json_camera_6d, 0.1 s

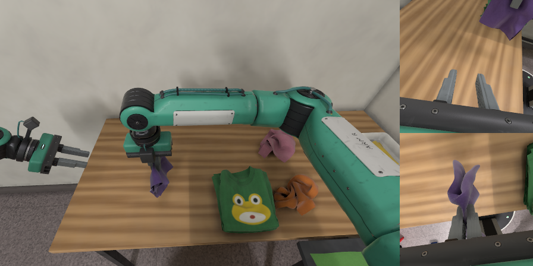R -127 96 551, 0 70 71, 100 -4 3, 4. L -368 83 602, 80 27 54, 23 69 -68, 32. Base. Head -3 46. Camera 1433, 0 -70 -72
{"right": {"position": [-0.127, 0.096, 0.551], "rotation": [-0.051, -0.712, 0.701, 0.999, -0.039, 0.033], "gripper": 0.004}, "left": {"position": [-0.368, 0.083, 0.602], "rotation": [0.559, -0.668, -0.492, 0.231, 0.695, -0.681], "gripper": 0.032}, "base": [0.000, 0.000, 0.000], "head": [-0.053, 0.798]}

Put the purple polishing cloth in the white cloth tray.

{"right": {"position": [-0.122, 0.096, 0.551], "rotation": [-0.060, -0.710, 0.701, 0.998, -0.046, 0.038], "gripper": 0.000}, "left": {"position": [-0.368, 0.083, 0.602], "rotation": [0.559, -0.668, -0.492, 0.231, 0.695, -0.681], "gripper": 0.032}, "base": [0.000, 0.000, 0.000], "head": [-0.054, 0.798]}
